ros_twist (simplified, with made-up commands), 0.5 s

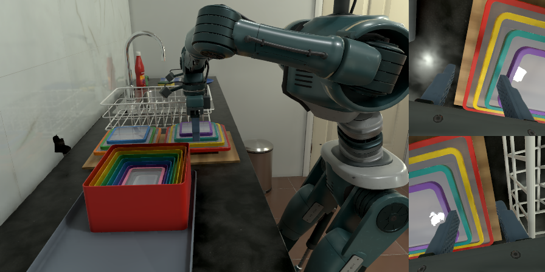R 404 -284 90, 0 0 -100, 1 -100 0, 53. L 401 -70 89, 0 0 -100, 1 -100 0, 60. Base. Camera 394 879 415, -2 -94 -33, -100 3 -3

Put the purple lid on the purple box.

right_twist: {linear: {x: 0.001, y: 0.014, z: -0.013}, angular: {x: 0.00, y: 0.00, z: 0.00}}
right_gripper: {position: 0.053}
left_twist: {linear: {x: -0.001, y: -0.015, z: -0.013}, angular: {x: 0.00, y: 0.00, z: 0.00}}
left_gripper: {position: 0.060}
cmd_vel: {linear: {x: 0.000, y: 0.000}, angular: {z: 0.000}}
